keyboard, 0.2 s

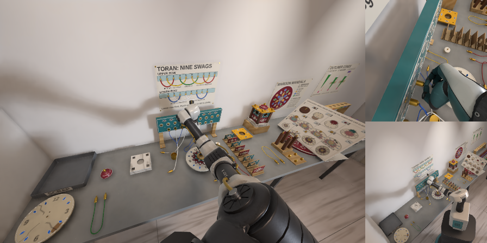R 43 557 688, -53 80 27, 85 50 18, 0, tips 17 41 106, 19 50 107, 7 44 65, -10 41 58, -22 40 53. Base. Head -45 35. Camera 717, 0 58 82, 100 0 0

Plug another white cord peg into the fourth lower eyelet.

> d1 f1 s2 z4 thumb 0 -16 5 index -2 18 5 middle -1 -1 7 ring 0 0 4 little 0 0 2 B 0 0 0.1
